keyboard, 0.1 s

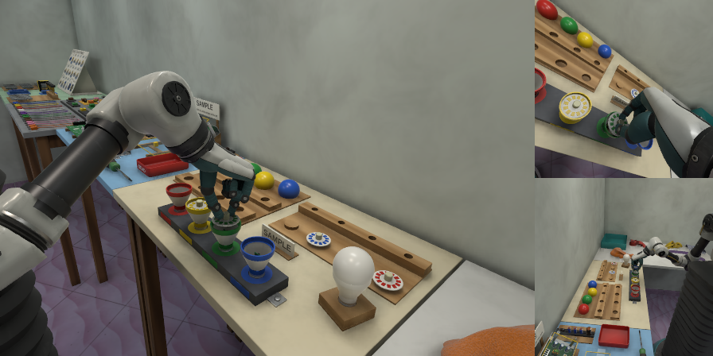R -60 274 496, 0 100 0, 82 0 58, 2, tips 15 34 124, 16 57 126, 7 45 63, -10 43 56, -22 42 51. Base. Camera 372, 2 39 92, 100 -4 0

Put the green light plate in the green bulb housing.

> d1 f1 x2 little 0 -1 1
